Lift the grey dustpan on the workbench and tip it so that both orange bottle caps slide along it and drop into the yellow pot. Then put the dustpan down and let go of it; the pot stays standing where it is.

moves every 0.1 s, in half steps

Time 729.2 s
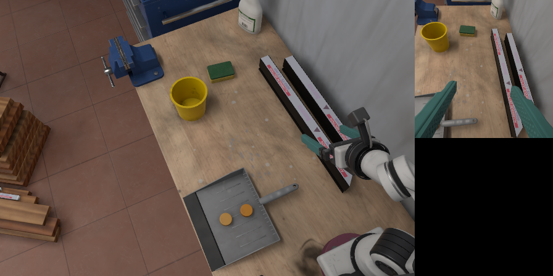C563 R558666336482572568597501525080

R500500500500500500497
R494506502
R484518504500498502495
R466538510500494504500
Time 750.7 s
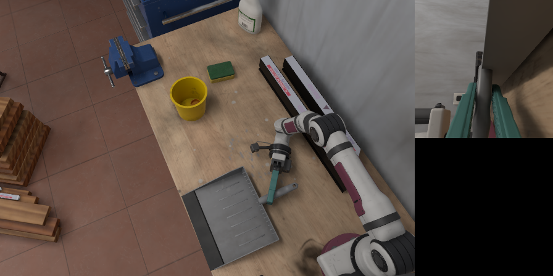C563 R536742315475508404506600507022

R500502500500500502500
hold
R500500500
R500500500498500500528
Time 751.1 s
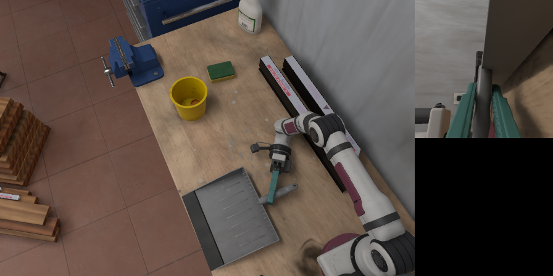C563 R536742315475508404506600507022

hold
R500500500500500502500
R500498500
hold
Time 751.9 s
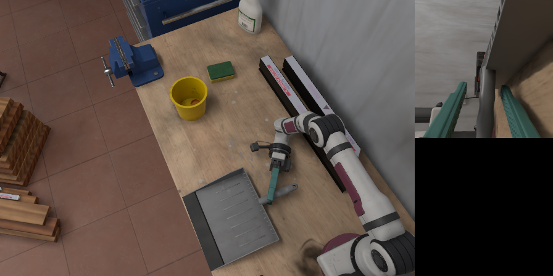C563 R536742316475507403506600506050

R496490540
R494482556
R494464556
R494446546
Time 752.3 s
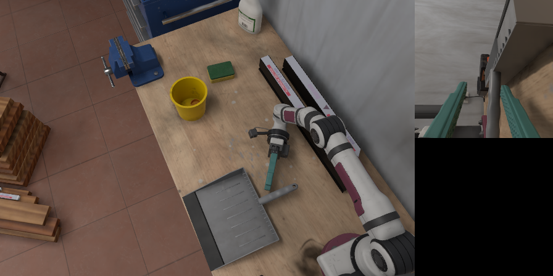C563 R535738326475508403506600506050

R496436526
R500438508
R502450498
R502468496
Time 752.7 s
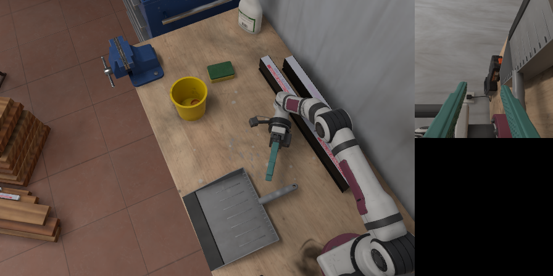C563 R534726330475508404506600507050

R500484496
hold
R500500498500500500500
hold
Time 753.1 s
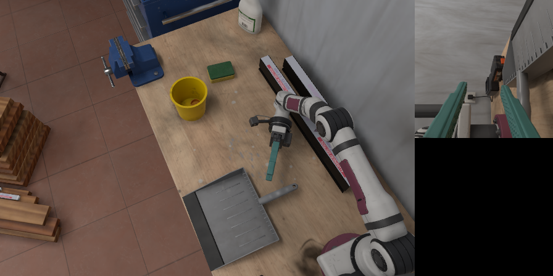C563 R534724329475508404506600507050

hold
R500500500
hold
hold
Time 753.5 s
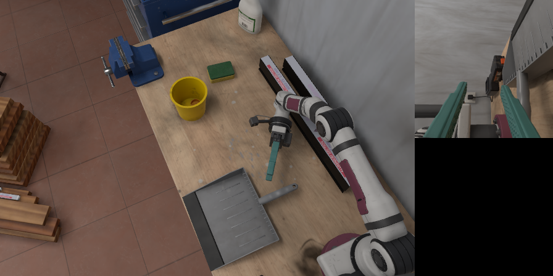C563 R534724329475508404506600506050

hold
hold
hold
hold
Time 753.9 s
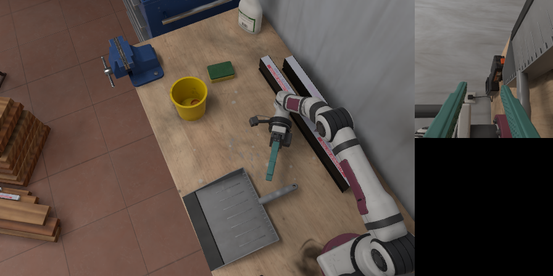C563 R534724329475508404506600506050

done
